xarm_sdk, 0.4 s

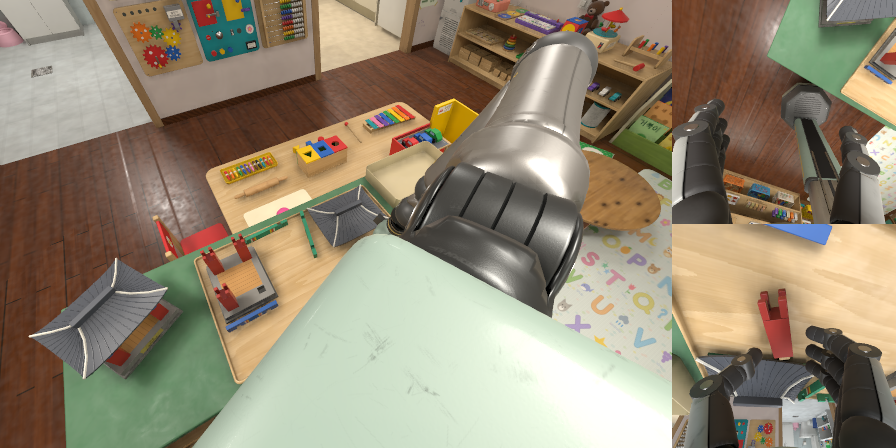R 269 -529 72, 31 -2 -95, 10 99 1, 50, tips 0 -35 145, 23 33 146, 0 33 147, -23 33 147. L 404 268 443, 0 0 -100, 0 -100 0, 126, tips 0 76 145, 23 -74 147, 0 -74 147, -23 -74 147. Base. Head -55 53. Camera 95 -62 835, 34 -49 -80, -82 -57 0
right.set_servo_cartesian([268.8, -528.9, 72.4, 179.3, 18.1, 174.0])
right.set_gripper_position(336)
right.move_thumb(0.0, -34.6, 144.5)
right.move_index(23.0, 33.1, 146.5)
right.move_middle(0.0, 33.0, 146.8)
right.move_ring(-23.0, 32.9, 146.9)
left.set_servo_cartesian([404.0, 268.0, 443.0, 180.0, 0.0, 0.0])
left.set_gripper_position(850)
left.move_thumb(0.0, 75.7, 144.9)
left.move_index(23.0, -74.1, 146.5)
left.move_middle(0.0, -74.1, 146.5)
left.move_ring(-23.0, -74.1, 146.5)
base.move(0.0, 0.0, 0.0)
head.move(-55.0, 53.3)

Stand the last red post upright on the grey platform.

right.set_servo_cartesian([266.4, -535.2, 69.8, 179.0, 19.9, 176.9])
right.set_gripper_position(342)
right.move_thumb(0.0, -34.9, 144.6)
right.move_index(23.0, 33.3, 146.5)
right.move_middle(0.0, 33.1, 146.7)
right.move_ring(-23.0, 33.1, 146.9)
left.set_servo_cartesian([404.3, 267.9, 442.9, 180.0, 0.0, 0.0])
